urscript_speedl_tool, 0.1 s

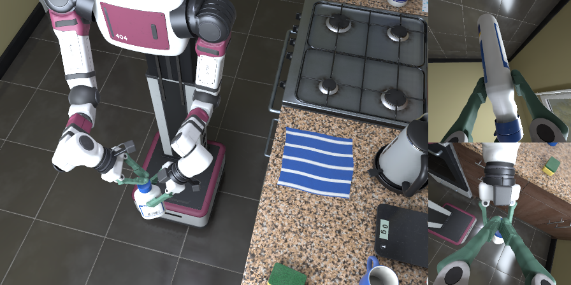R -214 1062 526, 65 76 -2, -2 -1 -100, 0. L -204 1156 518, -71 68 -20, 27 -1 -96, 44. Camera 1222, -1 86 52, 100 1 0

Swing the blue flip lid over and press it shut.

speedl(in_tool([0.022, 0.003, -0.023, 0.00, 0.00, 0.00]), a=5) # right
rq_move(255) # right
speedl(in_tool([0.000, 0.000, 0.000, 0.00, 0.00, 0.00]), a=5) # left
rq_move(166) # left
